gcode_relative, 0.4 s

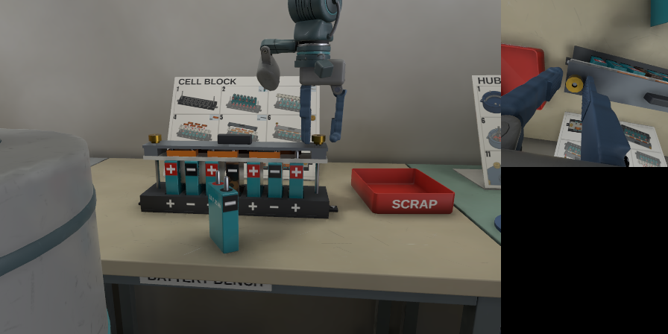R 409 -481 952, -1 1 -100, 29 96 0, 37. Base. Camera -311 -275 1079, 96 -11 -25, -12 -99 -1

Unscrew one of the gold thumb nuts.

G91 G1 X9.5 Y-10.6 Z0.2 A0.0 B0.0 C-49.9 S36.9
